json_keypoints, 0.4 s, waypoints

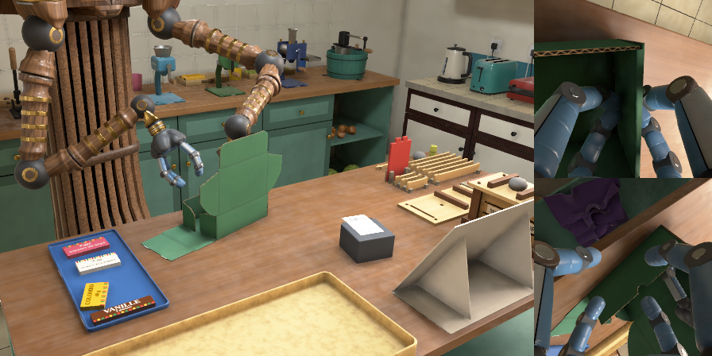R 471 12 99, 59 18 -79, 80 4 60, 79, tips 0 -49 179, 50 0 179, 0 50 179, -50 0 179. L 650 122 45, -8 28 -96, -69 68 26, 12, tips 0 21 175, 13 -2 171, 3 -11 170, -13 10 171. Base. Camera 1764 -1063 807, -61 69 -39, 75 67 2
{"right": {"points": [400.3, -9.6, 194.0, 431.3, 10.4, 69.5, 510.4, 14.2, 129.5], "thumb": [0.0, -49.4, 179.1], "index": [49.5, -0.2, 178.9], "middle": [-0.2, 49.6, 178.9], "ring": [-49.8, 0.1, 178.8]}, "left": {"points": [660.0, 87.8, 159.2, 638.8, 132.7, 48.7, 661.2, 110.9, 40.3], "thumb": [0.0, 20.9, 174.8], "index": [12.9, -1.6, 171.1], "middle": [3.1, -11.1, 170.3], "ring": [-12.8, 9.8, 171.1]}, "base": [0.0, 0.0, 0.000]}

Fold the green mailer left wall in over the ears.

{"right": {"points": [399.2, 78.7, 179.4, 434.7, 83.5, 54.5, 512.8, 77.8, 116.3], "thumb": [0.0, -49.4, 179.2], "index": [49.6, -0.2, 178.8], "middle": [-0.2, 49.7, 178.8], "ring": [-50.1, 0.2, 178.9]}, "left": {"points": [658.7, 86.8, 150.1, 640.3, 128.4, 38.6, 654.1, 115.0, 33.1], "thumb": [0.0, 0.8, 161.7], "index": [-10.9, -0.4, 154.0], "middle": [0.3, 11.1, 154.3], "ring": [11.2, 0.1, 153.8]}, "base": [0.1, 0.0, 0.000]}
